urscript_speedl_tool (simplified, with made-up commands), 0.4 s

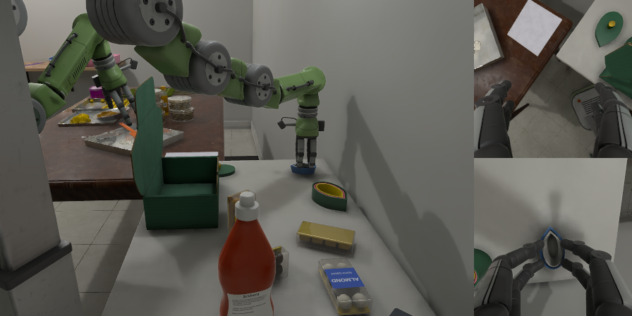R 214 432 1094, 0 100 0, 7 0 100, 24, tips 18 -21 146, 18 20 146, -18 21 146, -18 -22 147. L -350 266 1113, 15 94 30, 59 16 -79, 126, tips 18 74 147, 18 -74 147, -18 -74 147, -18 74 147. Base. Camera 473, 0 36 93, 100 1 0

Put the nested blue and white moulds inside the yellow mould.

right: speedl(in_tool([-0.012, -0.055, -0.086, 0.00, 0.02, -0.80]), a=5)
right: rq_move(236)
right: set_thumb([0.000, 0.000, 0.000])
right: set_index([0.000, 0.000, 0.000])
right: set_middle([0.000, 0.000, 0.000])
right: set_ring([0.000, 0.000, 0.000])
left: speedl(in_tool([0.000, 0.000, 0.000, 0.00, 0.00, 0.00]), a=5)
left: rq_move(0)
left: set_thumb([0.000, 0.000, 0.000])
left: set_index([0.000, 0.000, 0.000])
left: set_middle([0.000, 0.000, 0.000])
left: set_ring([0.000, 0.000, 0.000])
set_base([0.000, 0.000, 0.000])
